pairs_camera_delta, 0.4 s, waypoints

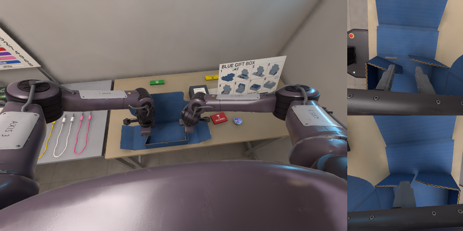R 71 56 771, -2 25 97, 10 97 -24, 0. L -153 92 748, -14 49 86, -10 -87 48, 40. Base. Camera 774, 0 -50 -87

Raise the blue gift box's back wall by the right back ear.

R: position x=+29 y=+16 z=+8 rotation rx=-6.5 ry=+0.3 rz=-1.1 | L: position x=+0 y=+5 z=+7 rotation rx=+0.8 ry=-0.2 rz=-0.2 grip=-1 | base forward=+0 left=+0 turn_left=+0.0
